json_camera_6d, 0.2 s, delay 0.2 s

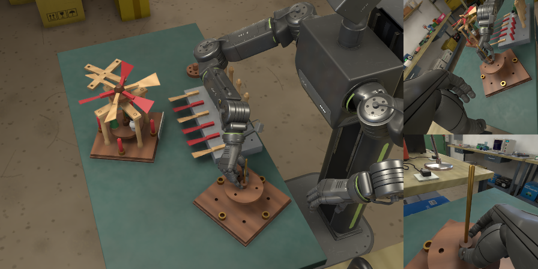R 116 137 1378, 44 82 37, -64 57 -52, 8, tips 12 24 104, 13 51 106, 6 38 53, -9 36 47, -18 35 43. L 294 165 1136, 1 65 76, 90 32 -28, 36, tips 12 -15 104, 18 -63 105, 3 -64 105, -10 -64 102, -23 -66 92. Base. Camera 1233, -1 -66 -75
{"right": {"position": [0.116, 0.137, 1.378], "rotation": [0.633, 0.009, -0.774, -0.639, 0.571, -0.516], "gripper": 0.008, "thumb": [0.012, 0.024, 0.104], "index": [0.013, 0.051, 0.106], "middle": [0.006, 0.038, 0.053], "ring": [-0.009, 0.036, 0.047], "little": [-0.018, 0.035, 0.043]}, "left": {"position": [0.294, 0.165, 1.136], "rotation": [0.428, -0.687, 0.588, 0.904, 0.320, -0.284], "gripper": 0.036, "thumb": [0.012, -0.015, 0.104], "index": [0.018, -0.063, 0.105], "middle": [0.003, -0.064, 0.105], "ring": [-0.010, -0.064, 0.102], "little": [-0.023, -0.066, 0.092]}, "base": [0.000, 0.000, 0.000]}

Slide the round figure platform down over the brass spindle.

{"right": {"position": [0.114, 0.136, 1.379], "rotation": [0.633, 0.008, -0.774, -0.638, 0.572, -0.516], "gripper": 0.000, "thumb": [0.014, 0.036, 0.101], "index": [0.015, 0.039, 0.102], "middle": [0.006, 0.038, 0.052], "ring": [-0.009, 0.036, 0.046], "little": [-0.018, 0.035, 0.043]}, "left": {"position": [0.292, 0.163, 1.136], "rotation": [0.428, -0.686, 0.588, 0.904, 0.318, -0.286], "gripper": 0.036, "thumb": [0.012, -0.015, 0.104], "index": [0.018, -0.063, 0.105], "middle": [0.003, -0.064, 0.105], "ring": [-0.010, -0.065, 0.102], "little": [-0.023, -0.066, 0.091]}, "base": [0.000, 0.000, 0.000]}
